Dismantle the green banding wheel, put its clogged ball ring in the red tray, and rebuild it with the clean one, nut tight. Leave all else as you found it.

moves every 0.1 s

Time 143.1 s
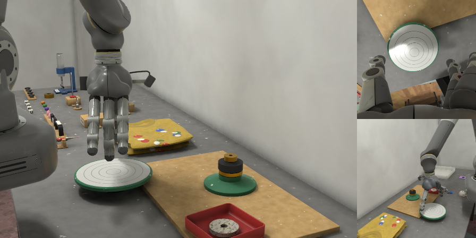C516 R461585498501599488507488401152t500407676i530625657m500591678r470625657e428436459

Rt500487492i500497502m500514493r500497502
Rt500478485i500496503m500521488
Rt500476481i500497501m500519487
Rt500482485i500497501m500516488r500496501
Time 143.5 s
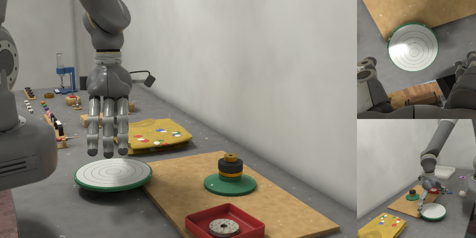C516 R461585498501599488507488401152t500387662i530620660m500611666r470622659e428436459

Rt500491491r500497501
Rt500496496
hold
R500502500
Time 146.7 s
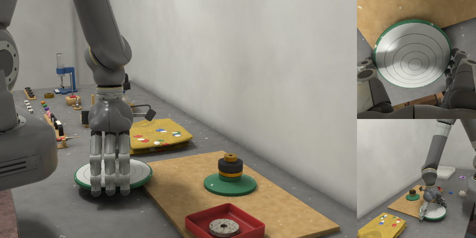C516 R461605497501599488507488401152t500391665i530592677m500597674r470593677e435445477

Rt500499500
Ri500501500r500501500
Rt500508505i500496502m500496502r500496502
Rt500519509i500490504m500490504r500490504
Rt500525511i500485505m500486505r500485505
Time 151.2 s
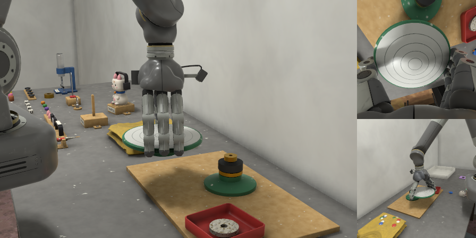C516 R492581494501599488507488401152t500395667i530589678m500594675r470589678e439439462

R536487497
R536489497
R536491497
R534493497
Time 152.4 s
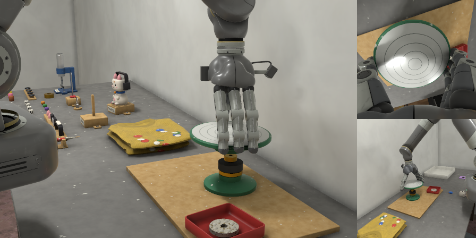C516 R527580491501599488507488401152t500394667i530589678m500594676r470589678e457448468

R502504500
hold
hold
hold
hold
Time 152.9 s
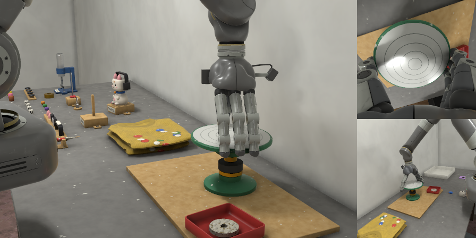C516 R528581491501599488507488401152t500394667i530589678m500594676r470589678e458449469

R503504500500500503500
R505510500500500505500
R505512500500500505500
R502508500500500503500
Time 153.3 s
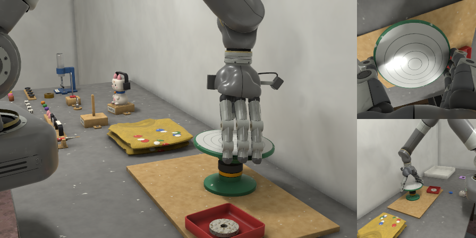C516 R530585491495599488508488401152t500394667i530589678m500594676r470589678e463452471

R499503500
R499500500
R497499499
R495499499
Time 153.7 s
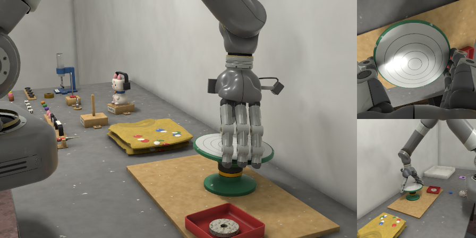C516 R529587491494599488508488401152t500394667i530589678m500594676r470589678e464453471

R495500500500500499500
R497500500500500497500
R499501500501500496500
R500501500501500495500
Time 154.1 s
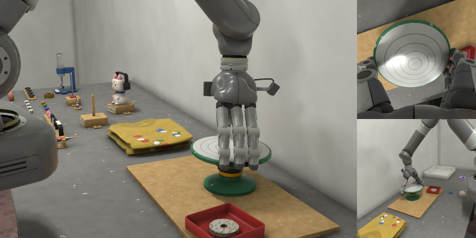C516 R528588491498599488507488401152t500394667i530589678m500593676r470589679e462452471

R500500500
hold
hold
R500501499t500514507i500488504m500491503r500488504
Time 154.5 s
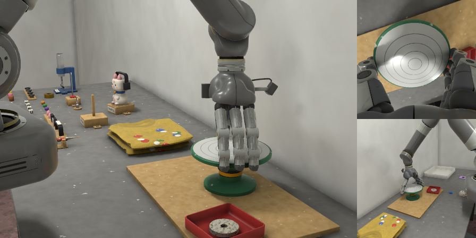C516 R528589491501599488507488401152t500394667i530589678m500593676r470589679e461452472

Rt500505502i500496501m500497501r500496501
Rt500499500i500501500m500501500r500501500
Rt500498498i500502499m500502498r500502499
Rt500497498i500503499m500503498r500503499
Rt500496497i500504498m500504497r500504498
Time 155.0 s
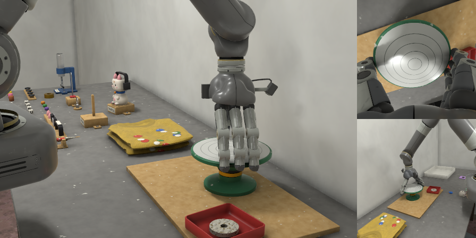C516 R528589491501599488507488401152t500392665i530592677m500596674r470591678e461452472

Rt500489491i500520486m500516489r500515490
Ri500525483m500521487r500521487
Ri500522486r500521486
Ri500512492m500510494r500515490
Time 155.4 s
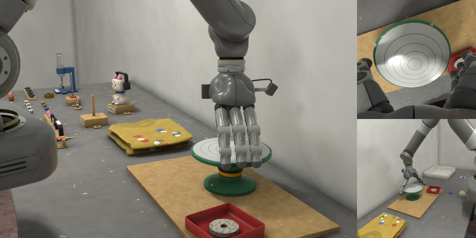C516 R528589491501599488507488401152t500382657i530614663m500615662r470610666e461452472

hold
Rr500504497
hold
R500498500
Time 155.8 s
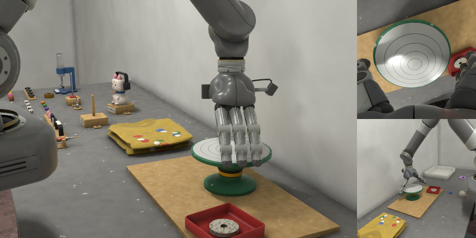C516 R528589491501599488507488401152t500381656i530618660m500618660r470618660e461452472

R500494500
R500486500
R500476500
R500463500
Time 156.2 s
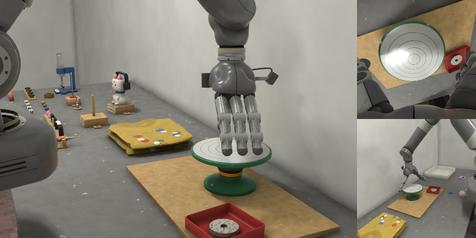C516 R528583491501599488507488401152t500380656i530618660m500618660r470618660e459449470

R500455500
R500453500
R500459500
R500476500
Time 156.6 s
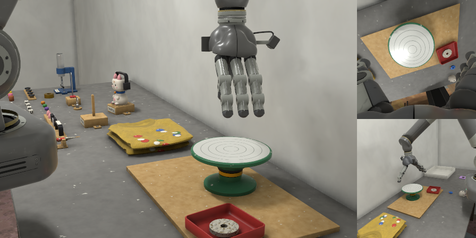C516 R528562491501599489507489401152t500380656i530618660m500618660r470618660e451443463

hold
hold
hold
hold
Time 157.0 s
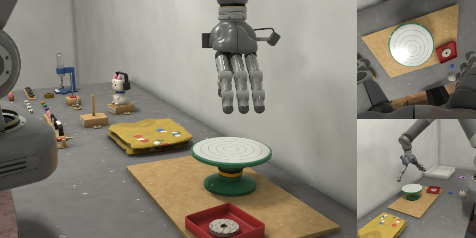C516 R528561491501599488507488401152t500380656i530618660m500618660r470618660e450443462

R500499500
hold
R500500500
hold
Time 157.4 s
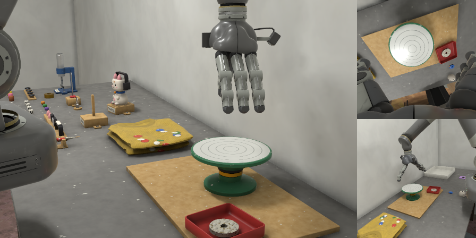C516 R528561491501599488507488401152t500380656i530618660m500618660r470618660e450443462

hold
hold
hold
hold
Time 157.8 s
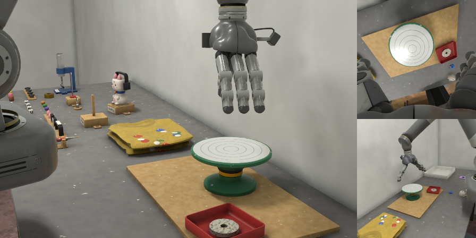C516 R528561491501599488507488401152t500380656i530618660m500618660r470618660e451443463

done
